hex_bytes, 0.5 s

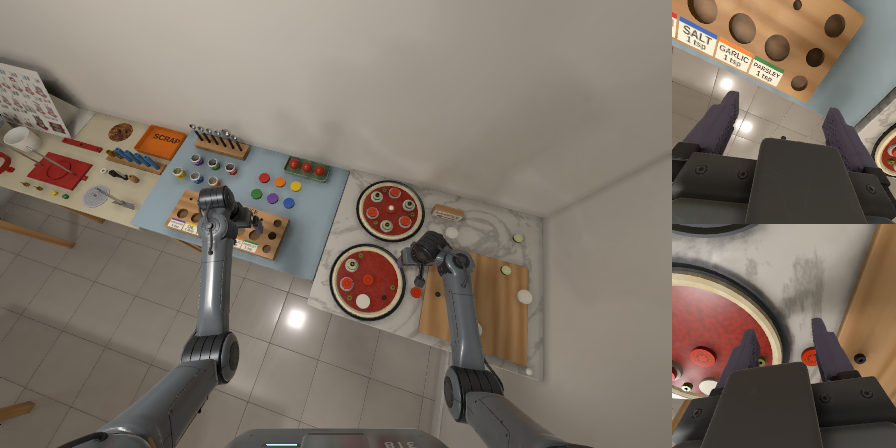R 261 870 199, 0 100 0, 100 0 -1, 59. L -303 775 293, 0 100 0, 100 0 0, 94. Base. Head 0 68. Camera 1782, 0 93 37, 100 0 0

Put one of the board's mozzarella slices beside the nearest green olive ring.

6B9DCA7BC801809C5B5FE800800800800800800000800800800800800
